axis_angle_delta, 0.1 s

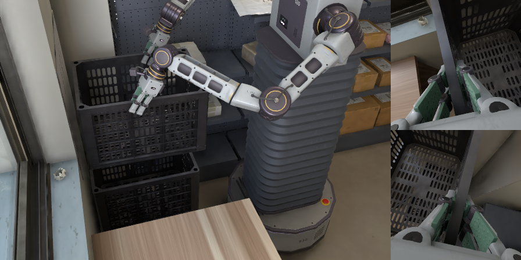R 659 -205 318, 51 0 -86, 0 -100 -1, 13. L 767 124 316, 52 -1 -86, 0 -100 1, 14. Camera 911 1352 1220, -22 -74 -64, -96 29 0

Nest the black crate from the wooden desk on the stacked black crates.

right position: 0.7 -3.7 -3.9; rotation: -0.86 -0.09 -0.51 1.1; gripper: 0.1
left position: 0.8 -3.5 -4.0; rotation: -0.51 -0.41 0.75 0.5; gripper: 0.0
